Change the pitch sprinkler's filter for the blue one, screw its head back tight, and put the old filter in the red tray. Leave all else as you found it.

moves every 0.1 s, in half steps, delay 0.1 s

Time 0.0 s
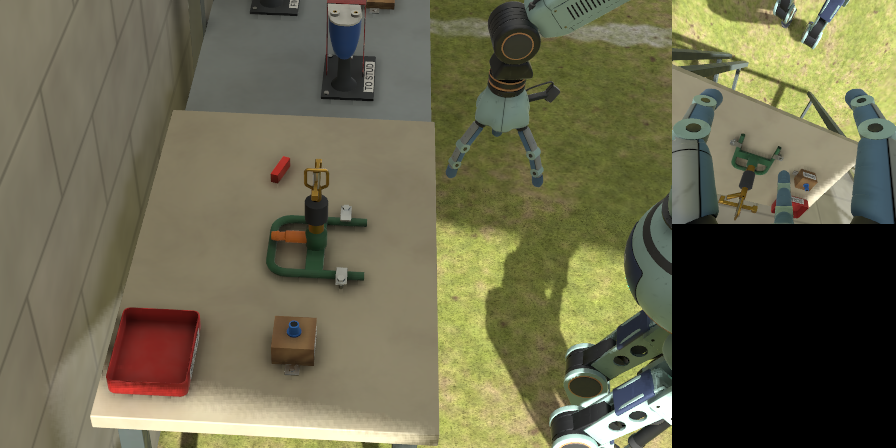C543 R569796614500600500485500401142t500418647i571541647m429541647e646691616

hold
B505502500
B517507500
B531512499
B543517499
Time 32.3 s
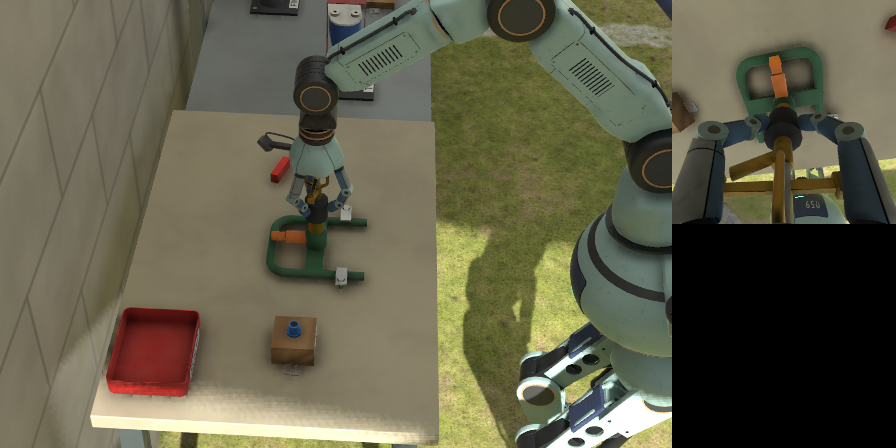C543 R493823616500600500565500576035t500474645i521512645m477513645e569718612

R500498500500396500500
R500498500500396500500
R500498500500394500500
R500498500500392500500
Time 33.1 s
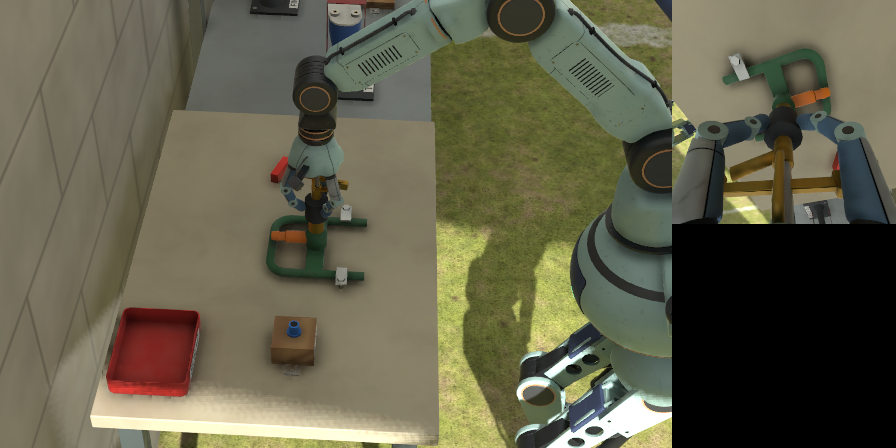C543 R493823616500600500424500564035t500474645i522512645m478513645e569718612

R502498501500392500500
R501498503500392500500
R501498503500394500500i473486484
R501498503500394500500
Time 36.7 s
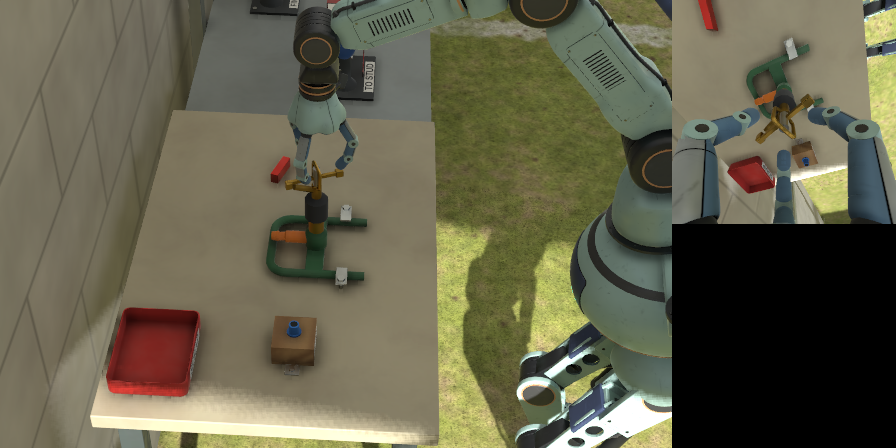C543 R494800616500600500540500408063t500460646i534519647m465520647e576711612

R500500500500602500500
R500500500500602500500
R500500500500604500500
R500500500500602500500
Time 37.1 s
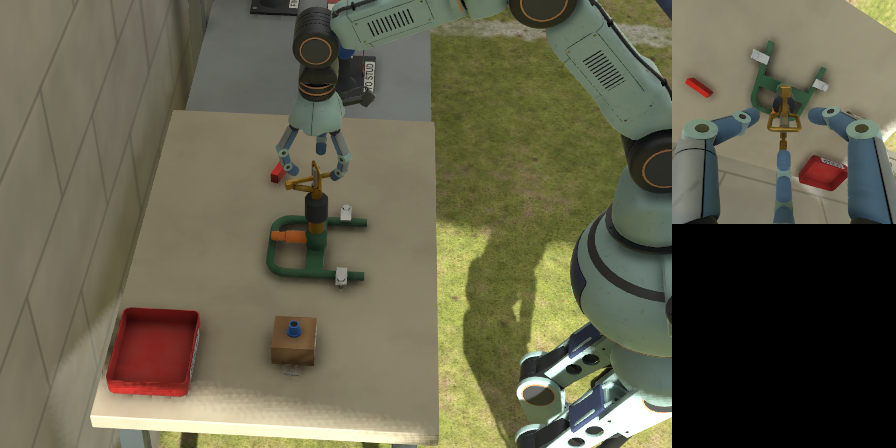C543 R494800616500600500464500407063t500460646i534519647m465520647e577711612

R500500500500602500500
R500500500500602500500
R500500500498602499500
R499500502498602499500
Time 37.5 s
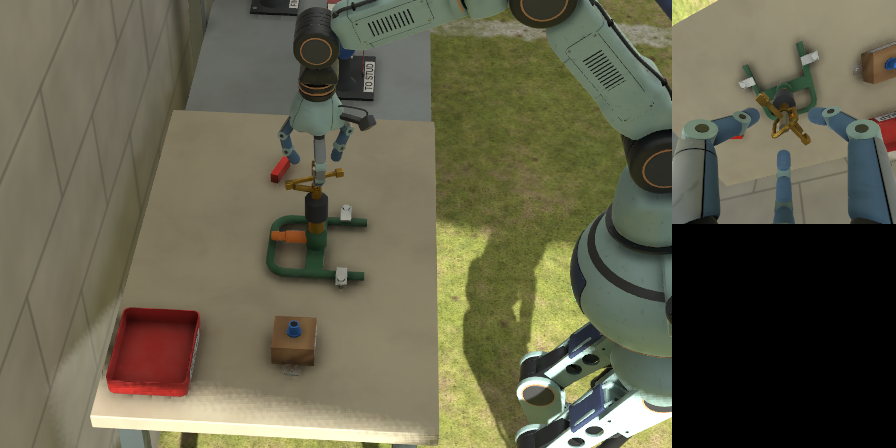C543 R494800616500600500409500458063t500460646i534519647m465520647e577711612

R499500502501602498500
R500500500501602498500
R501500498500602500500
R500500500500602500500
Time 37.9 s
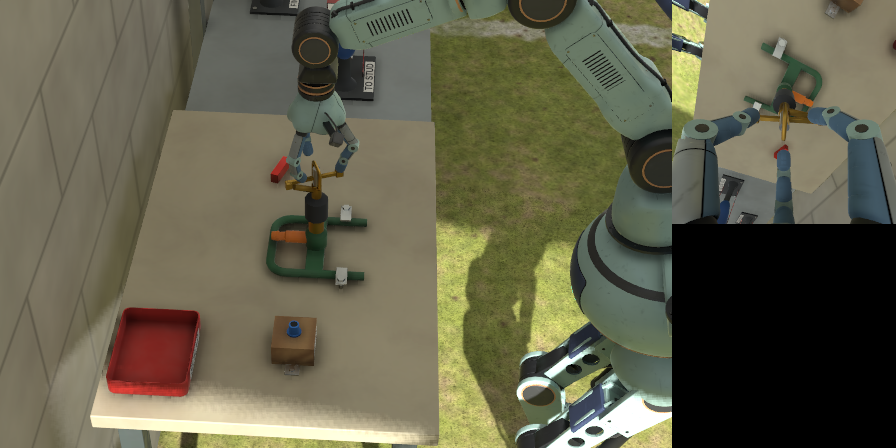C543 R494800616500600500403500524063t500460646i534519647m465520647e576711612

R500500500500602500500
R500500500500600500500
R500500500500602500500
R500500500500604500500
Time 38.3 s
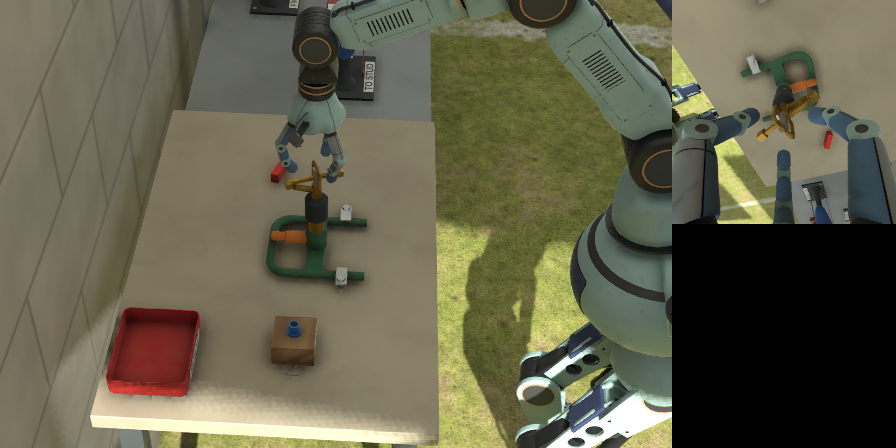C543 R494800616500600500446500584063t500460646i534519647m465520647e577711612

R500500500501602498500
R500500500501602498500
R500500500500602500500
R500506500500596500500
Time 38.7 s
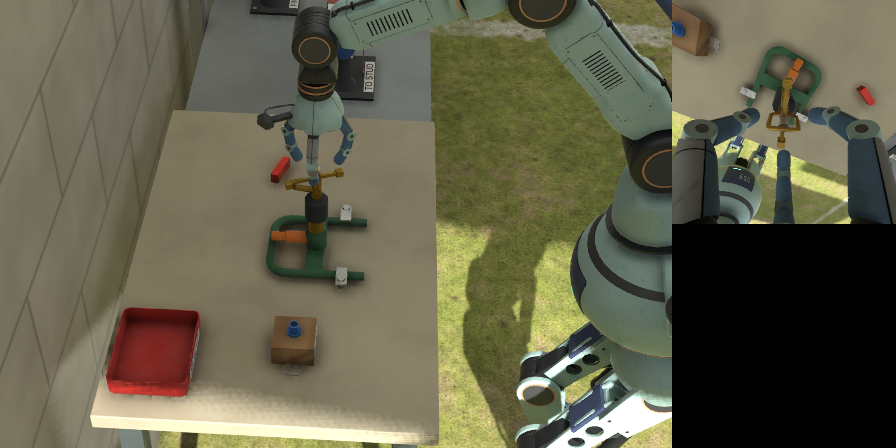C543 R494800616500600500521500598063t500460646i534519647m465520647e576711612

R500526500500572500500
R500550500500544500500i499500500m501500500
R500572500500520500500t500505499i493497499m507497499
R500584500502506501500t500505500i496498500m504498500
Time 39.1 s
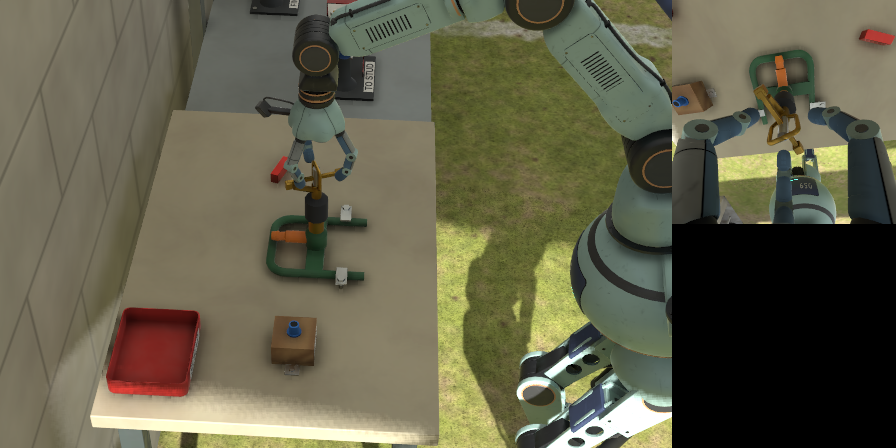C543 R494808616500600499570500571063t500461646i534519647m466520647e574714612

R500574500i496498500m504498500
R500552500t500504501i497498501m503498501
R500528500t500504500i495497499m506497499
Rt500512497i485491495m515491495
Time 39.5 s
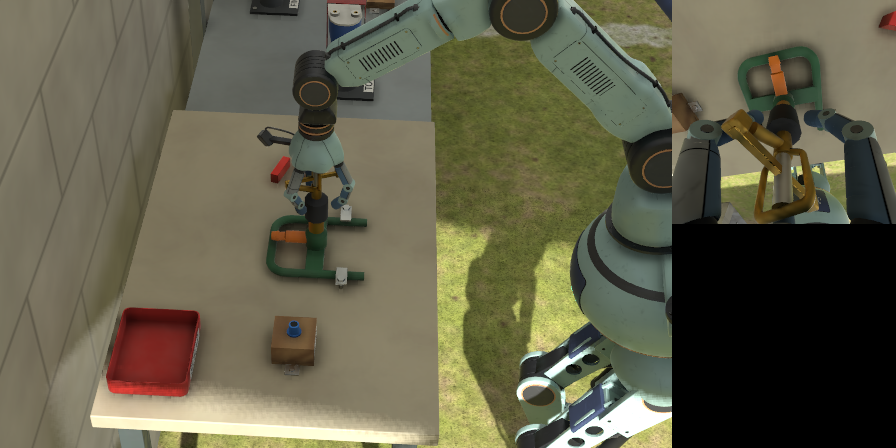C543 R493822616500600500571500570050t500467647i528517647m471517647e570717612

Rt500501500i501500500m500499500
Rt500503501i502501501m497501501
Rt500504499i495497499m506497498
Rt500514495i481489492m519489492
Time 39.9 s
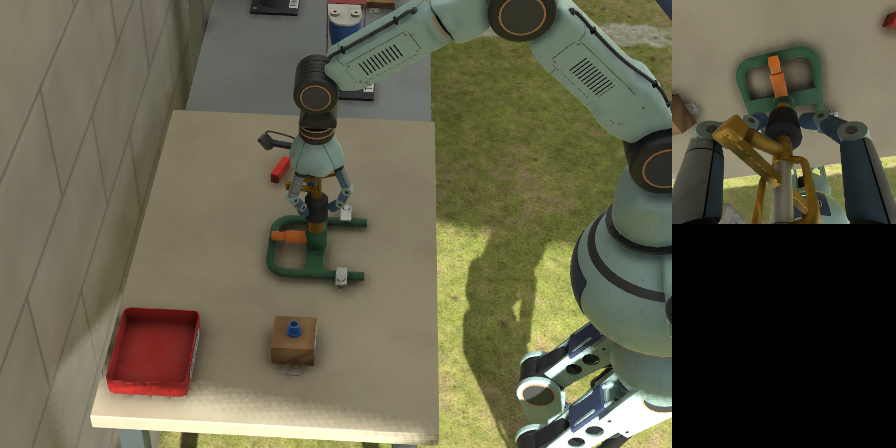C543 R493822616500600500571500570043t500471646i525515646m474515646e570717612

Rt500522489i472484484m529484484
R500500500500490500500t500522490i473484484m528484484
R500498500500452500500
R500498500500414500500
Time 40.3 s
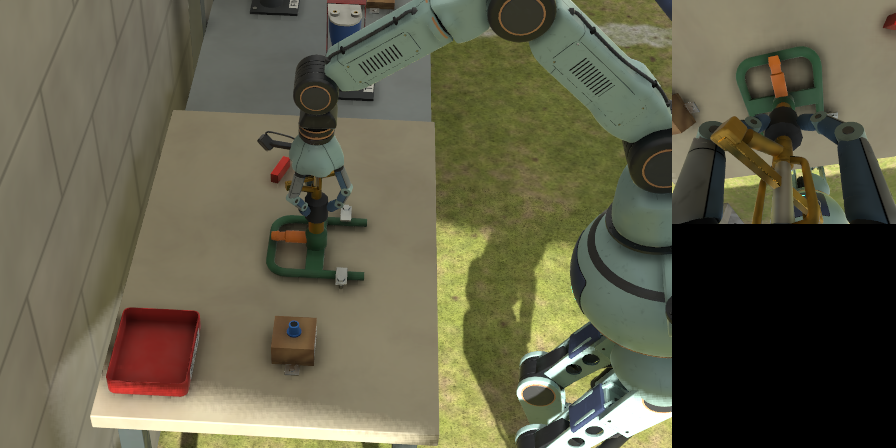C543 R493823616500600500565500576035t500474645i522512645m477513645e570717612

R500498500500398500500
R500496500498394499500
R500496500498394499500
R502496501499392502500
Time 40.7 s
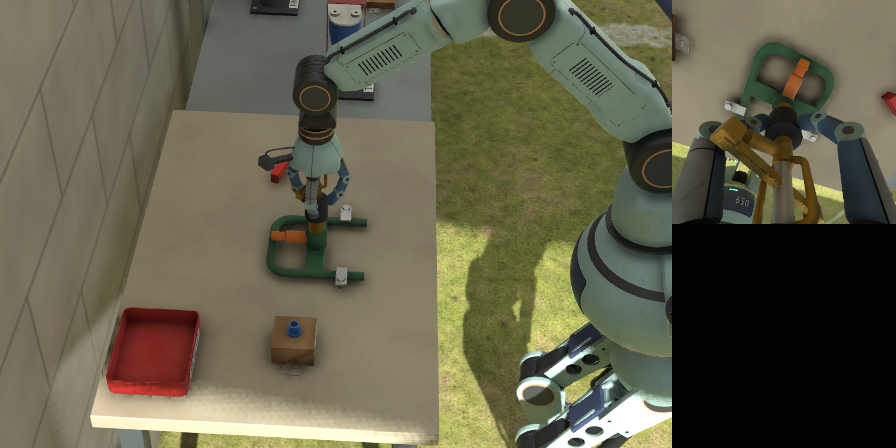C543 R493822616500600500496500600035t500474645i522512645m478513645e569718612

R502496501499394502500
R502496501500394500500
R502496501500394500500
R502496501500394500500
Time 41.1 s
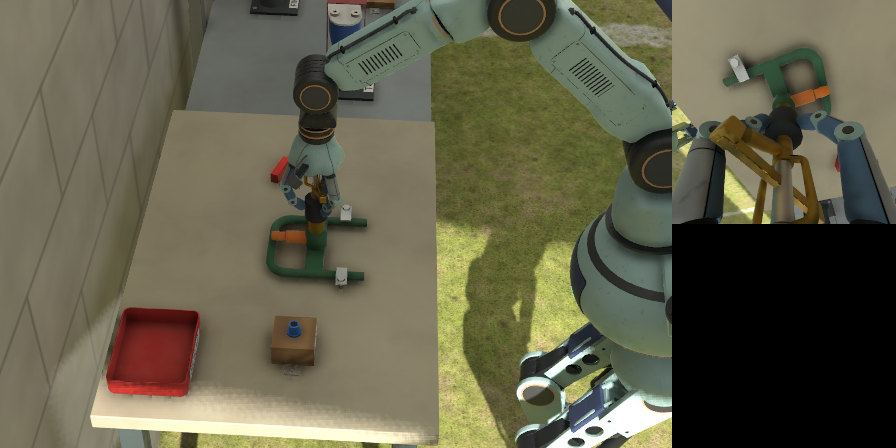C543 R493822616500600500433500574035t500474645i522512645m478513645e570717612

R502494501500396500500
R502494501500396500500m525483484
R501494503500394500500
R501494503500394500500
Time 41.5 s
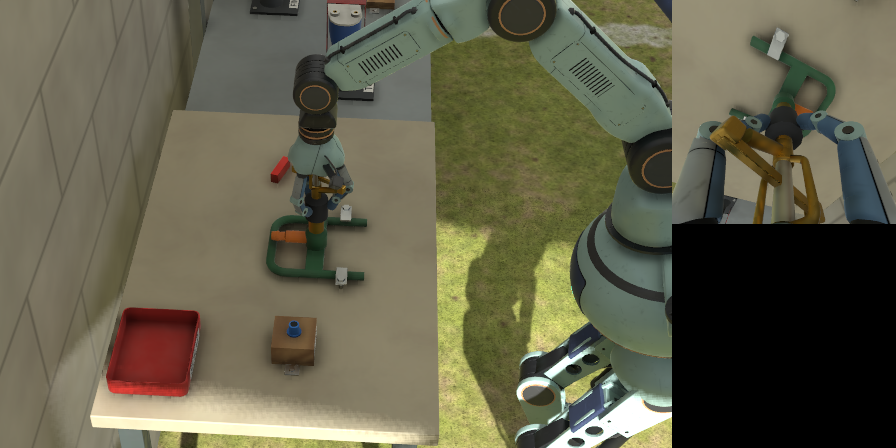C543 R493822616500600500400500504035t500474645i522512645m478513645e570717612

R501494503500394500500
R501494503500394500500
R501492503500396500500
R499492502500394500500
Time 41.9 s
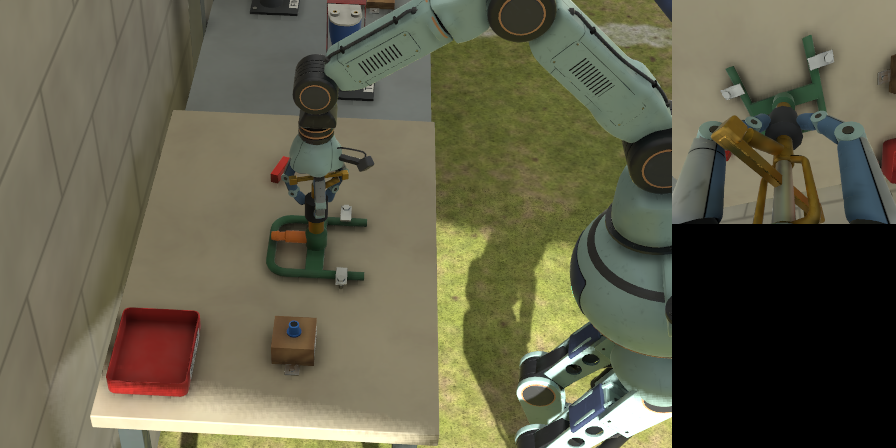C543 R494822616500600500427500432035t500474645i522512645m478513645e570717612

R499492502499392502500
R499492502499394502500
R499492502500394500500
R499492502500394500500
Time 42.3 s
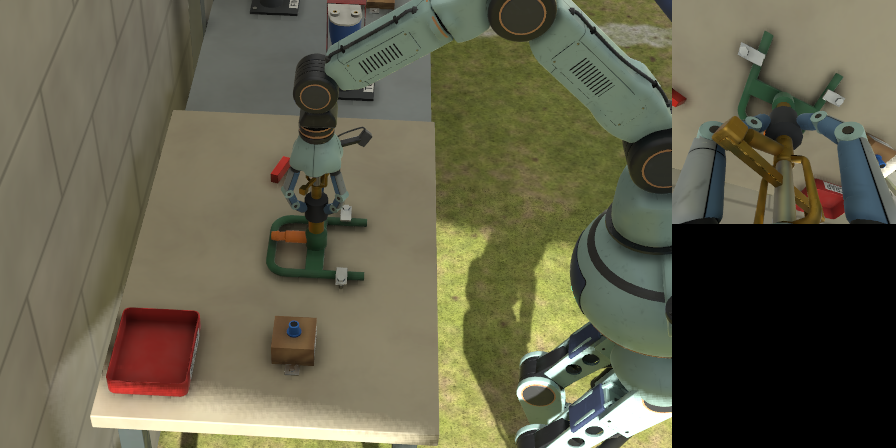C543 R494822616500600500498500400035t500474645i522512645m478513645e570717612

R499490502499396502500
R499490502499404502500
R500498500500444500500
R500500500500480500500
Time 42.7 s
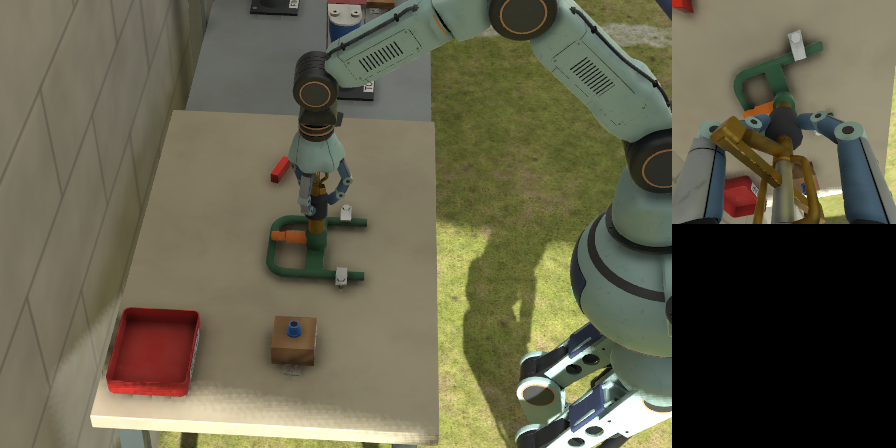C543 R494821616500600500568500426035t500474645i522512645m478513645e570717612

hold
hold
R500488500
R500474500i472486483m525482484
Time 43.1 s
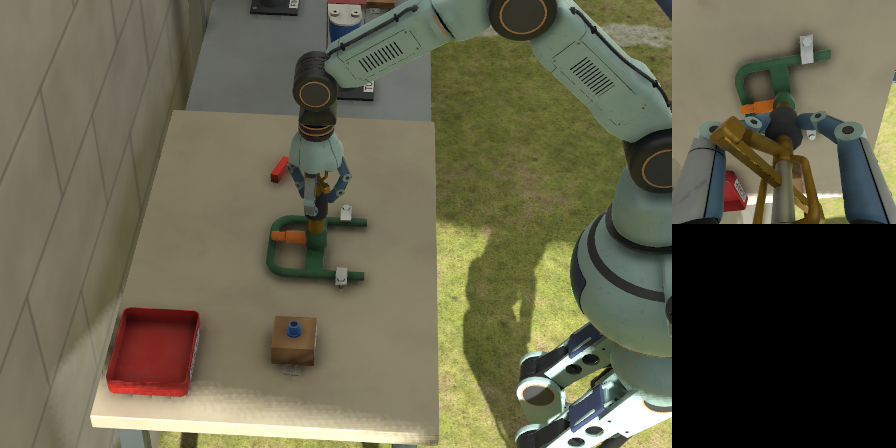C543 R494821616500600500574500433035t500474645i522512645m478513645e570717612

R503456499
R509444499
R528452499
R549466501
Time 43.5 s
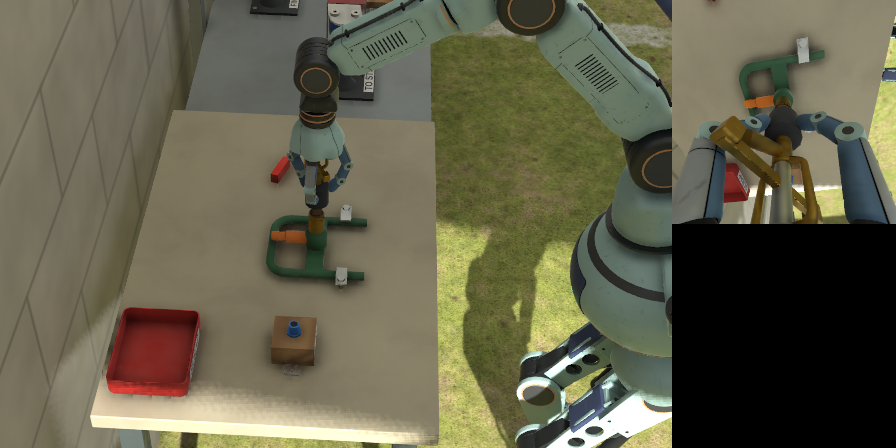C543 R495811616500600500574500432035t500474645i521512645m477512645e576712612

R576482502
R595496502
R597512501i474485484m526483484
R589530500
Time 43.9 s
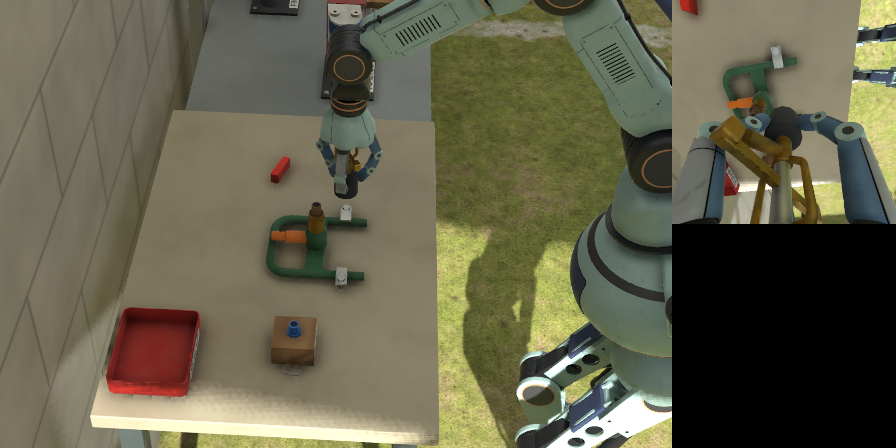C543 R512809616499600500574500432035t500474645i521512645m477512645e590702612

R564556500
R538578501
R517594500
R504600499
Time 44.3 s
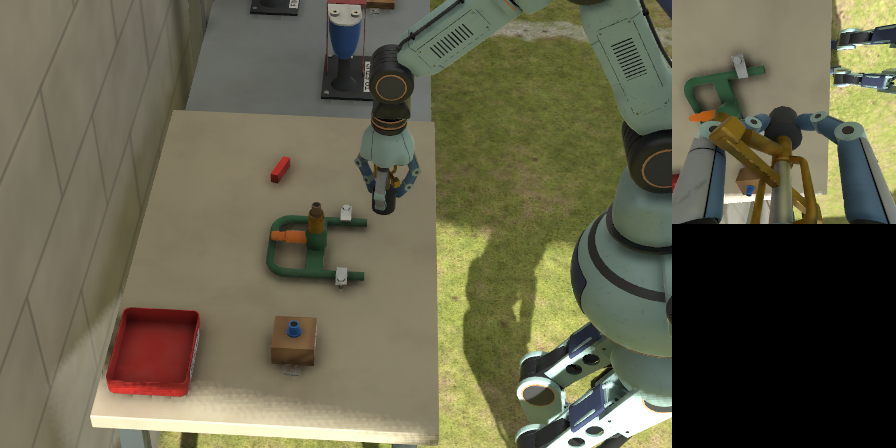C543 R524820616500600500574500433035t500474645i522512645m477512645e591702612

R500588500
R502570501
R502546501
R500530500
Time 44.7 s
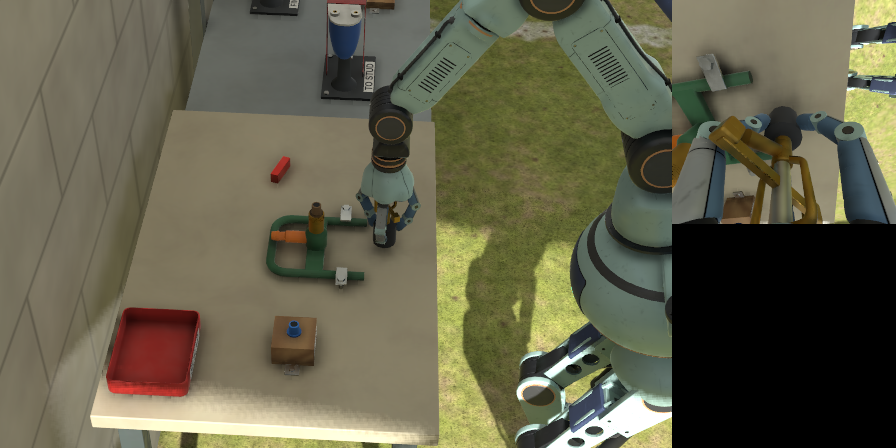C543 R525841616500600499574499433035t500474645i522512645m477512645e578710613

hold
R500502500
hold
hold
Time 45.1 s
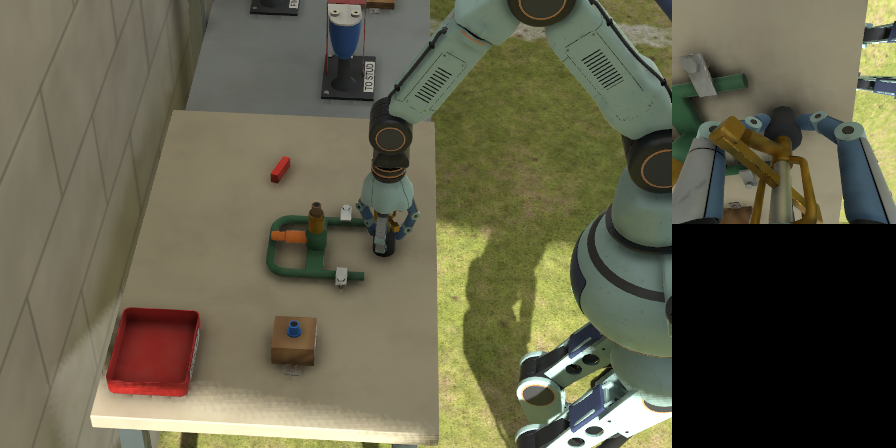C543 R525844616500600500574500433035t500474645i522512645m477512645e577711613

Rt500516493i479488489m520486489
Rt500506498i493496497m507495497
Rt500499500i501500500m499500500
Rt500497500i502502500m498502500
Rt500496500i504502500m496502500
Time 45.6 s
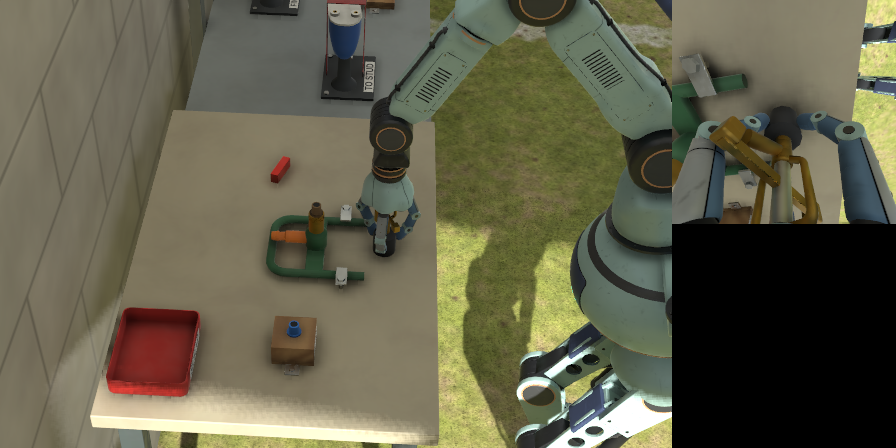C543 R525843616500600500574500433039t500472646i523512645m476513646e577711613

Rt500490500i509506500m492505500
Rt500492501i508505501m493505501
Ri506504501
hold
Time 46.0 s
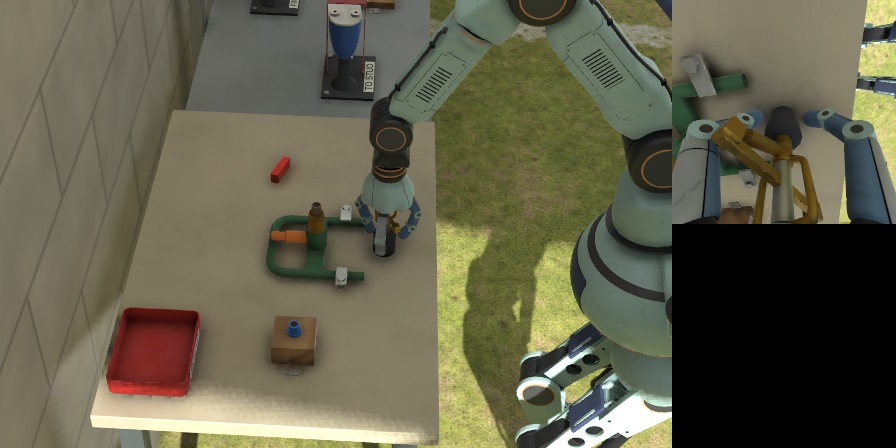C543 R525843616500600500574500433057t500463646i531518646m469518646e577711613

hold
R500482500t500498500i502502500m498501500
R500460500
R500434500m498501500
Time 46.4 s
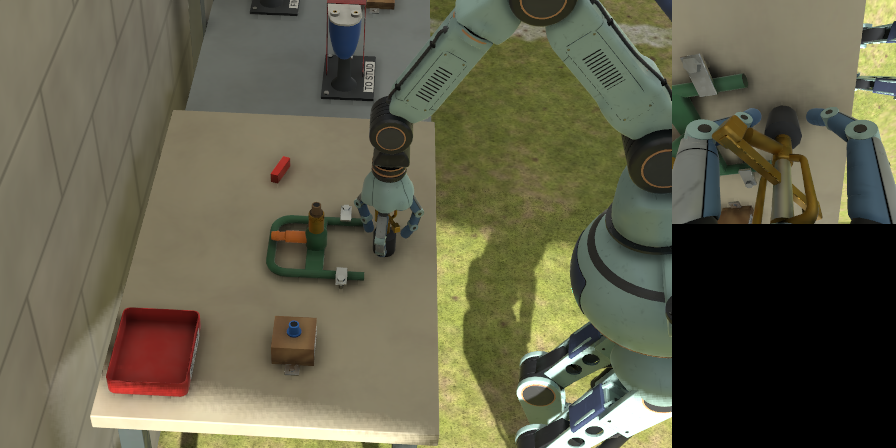C543 R524841616500600500574500433061t500461647i533519646m467519646e579709613

R500418500t500507500i495497500m505497500
R498406499t500512500i490494500m510494500
R494406500500496500500t500512500i490494500m510494500
R478422501500488500500t500505500i490494500m509495500
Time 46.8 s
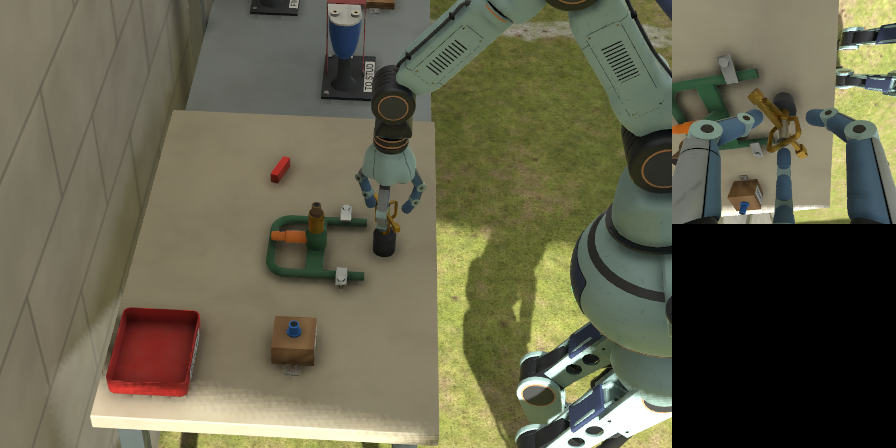C543 R524825616500600500574500433052t500467647i530517646m471517647e588703612

R460442500501482498500t500505500i496498500m504498500
R432464499501478498500t500504500i496498500m504498500
R411484498500474500500t500505499i497498499m504498499
R405498498500472500500t500502500i498499500m502499500
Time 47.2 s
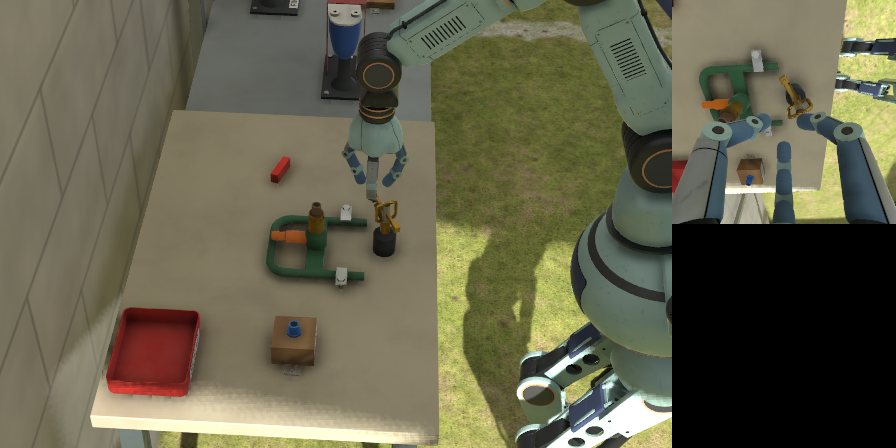C543 R516811616500600500581500442034t500475647i521513646m478512647e589702612

R409504499500474500500t500504498i496497498m505497498
R428516499499480502500t500499500i500500501m499500500
R449532499499484502500
R475548499t500498501
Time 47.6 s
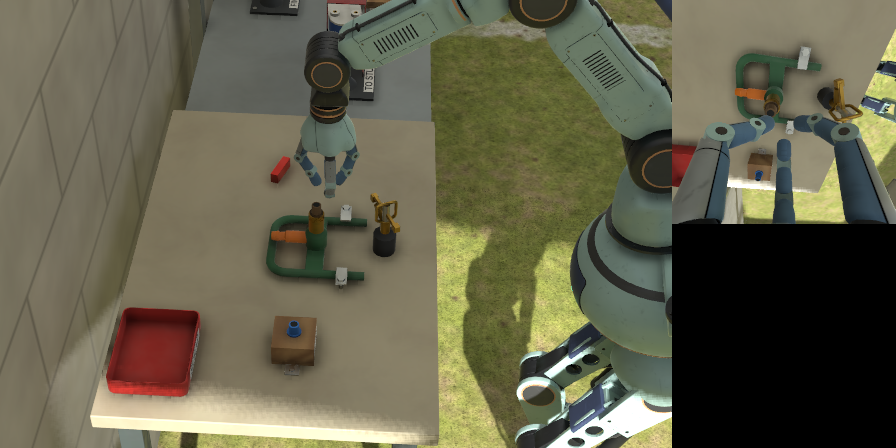C543 R496813616501600500591499459027t500478646i519511646m482510646e573714612

R491556501m499501501
R499548502
R500530500
R500516500
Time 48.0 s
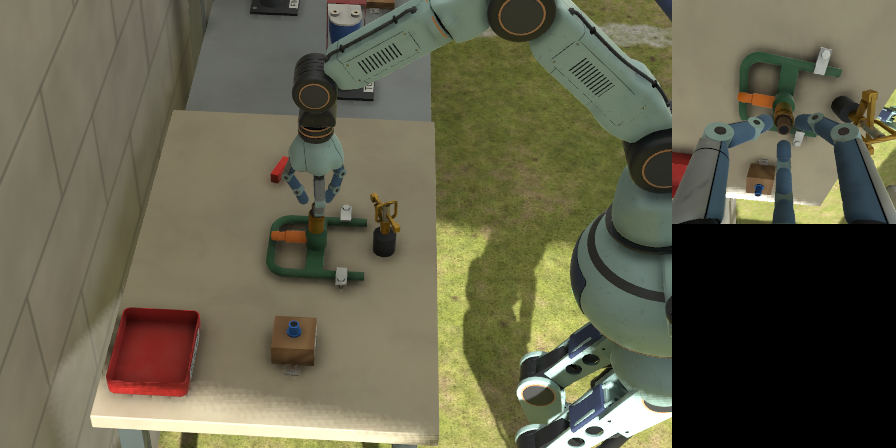C543 R494823616500600500592500462030t500477646i520512647m480512647e569718612

hold
hold
Rt500505500i495497500m505497500
hold
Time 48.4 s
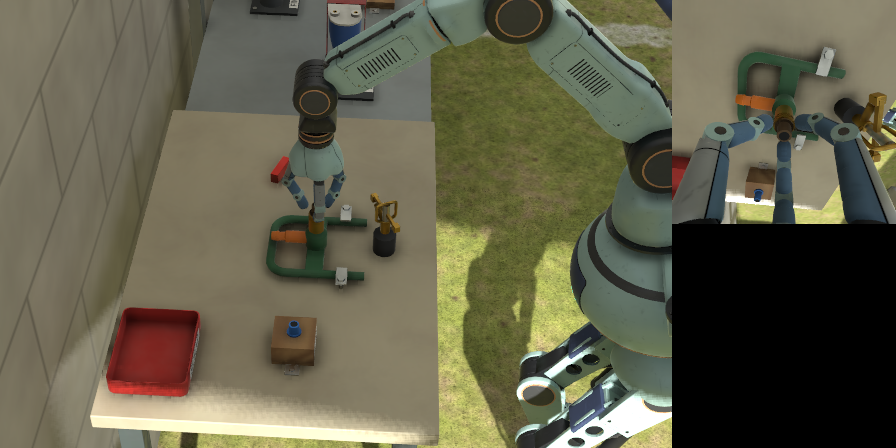C543 R493825616500600500592500461028t500478647i519511647m481511647e569718612

Rt500505500i495497500m505497500
Rt500505500i495497500m505497500
Rt500505500i495497500m505497500
Rt500505500i495497499m505497499
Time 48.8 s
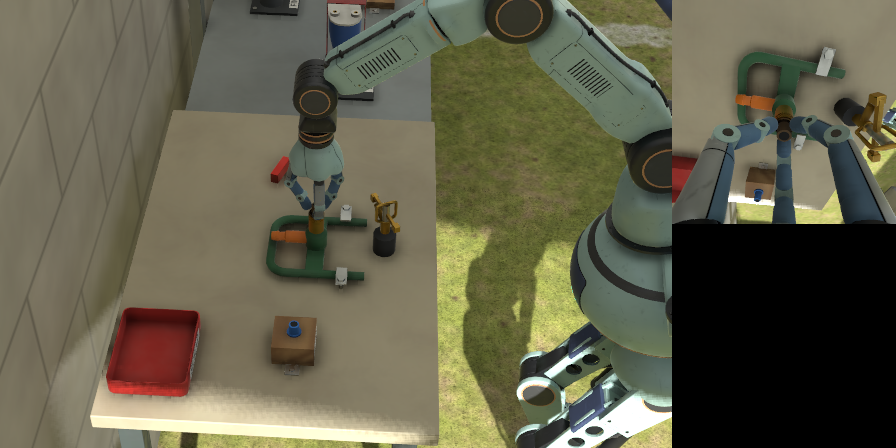C543 R493825616500600500592500461015t500485647i513508647m486508647e569718612

Rt500501500i498499499m502499499
R500500500t500505497i492495495m508496495
Rt500510495i486492492m514492492
Rt500513493i482490489m518490489
hold
Ri483491490
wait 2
R500486500
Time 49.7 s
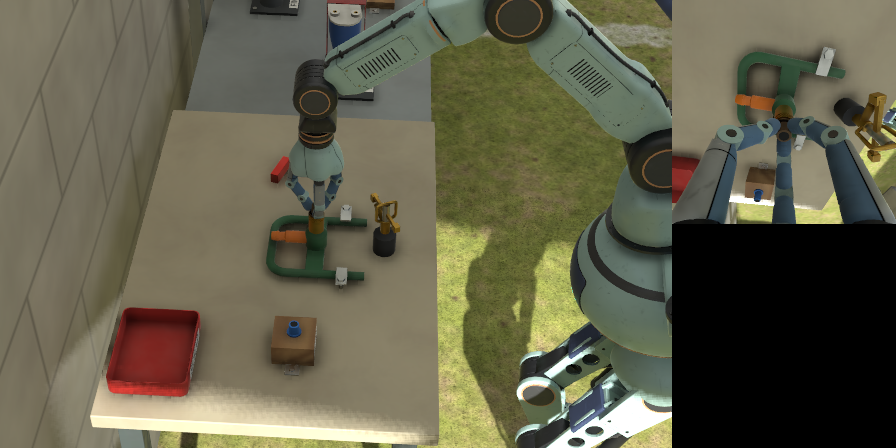C543 R493825616500600500592500461011t500487646i512507647m488507647e569718612

R500468500
R500448500
R498432499
R494416494499498502500
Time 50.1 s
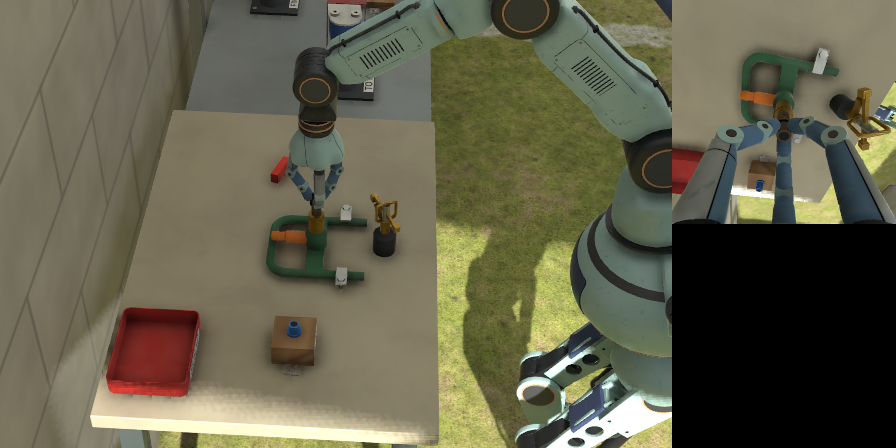C543 R493817616500600500592500461011t500487646i512507647m488507647e571716612

R488420485499498502500
R471442468499494508500
R454472451499490515500
R438494435500488519500
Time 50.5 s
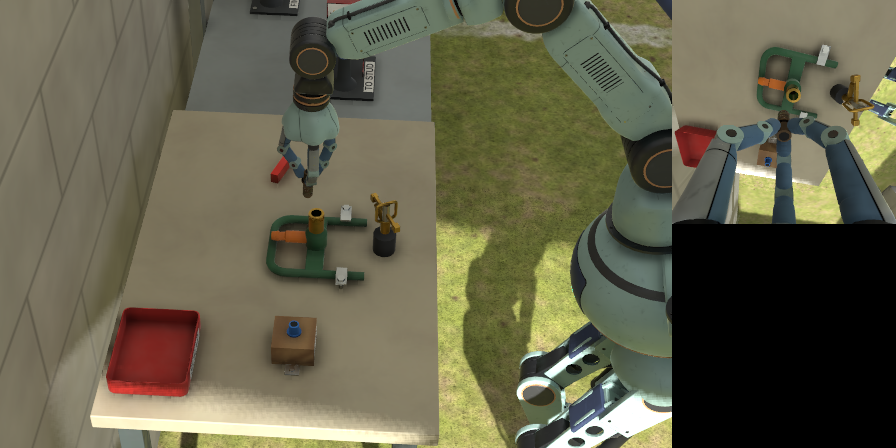C543 R487802609493600499594506466011t500487646i511507647m488507647e574713610

R433506427499488521500
R430508424498488523500
R428510423497488525500
R430514424496486524500
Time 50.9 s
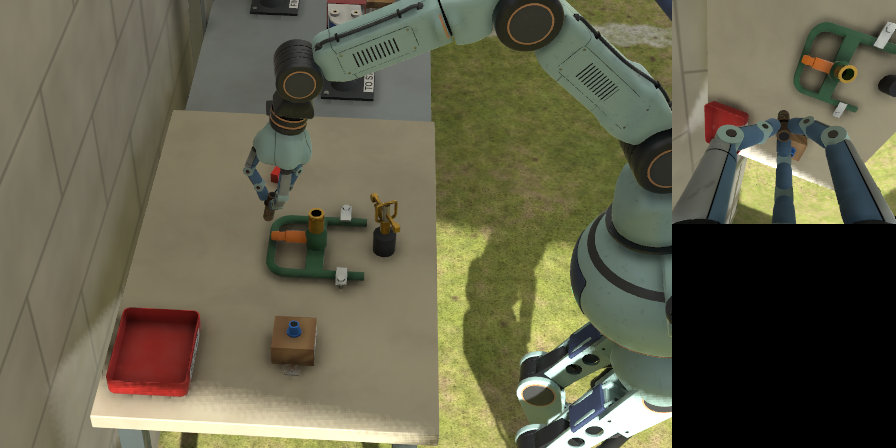C543 R472803593478597497594521474011t500487646i511507647m488507647e569718604

R429520421496486524500
R430528424497488525500
R432534429497488525500
R432542429497486525500
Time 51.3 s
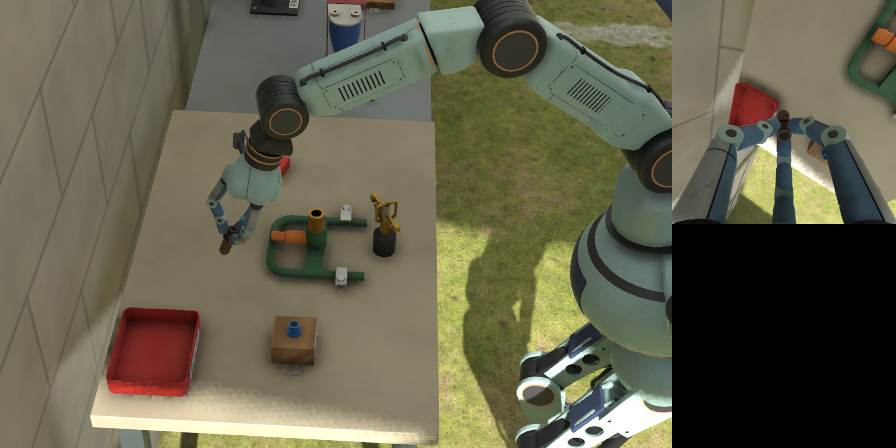C543 R456808576462592493592536483011t500487646i511507647m488507647e562727597

R434550429497486525500
R437556433497486525500
R440560438497488525500
R443560439497490520500
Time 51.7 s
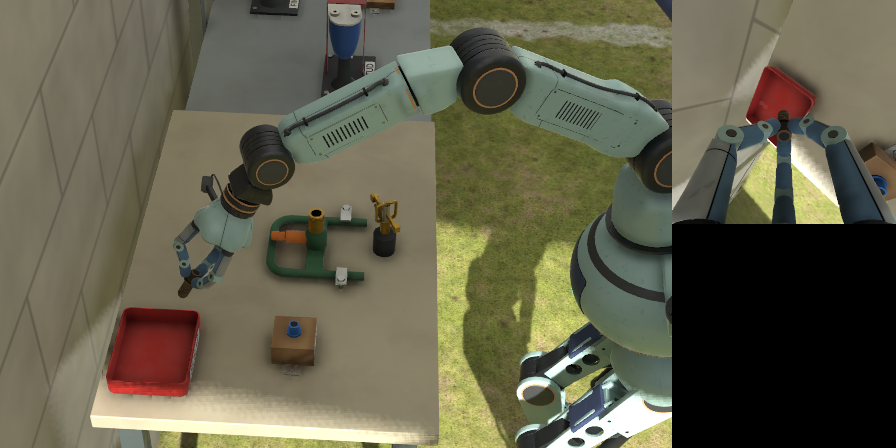C543 R442819562449585487586551492011t500487646i512507647m488507647e555740591

R446556444499492515500
R458544457499496508500
R472532471
R486514486
